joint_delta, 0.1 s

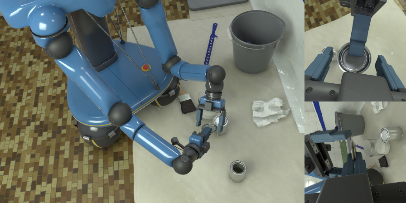R joints -12 42 42 72 -97 -18, 575 108 302, -34 89 -30, 28 -20 -94, 5. L joints 3 13 112 31 -100 -60, 564 128 309, 38 -49 -78, -90 -41 -18, 88. Torso joints 12. Camera 1142 -444 1576, -53 29 -80, 60 79 -11

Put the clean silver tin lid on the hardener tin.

R500500499501500499495 L501499499503502500500
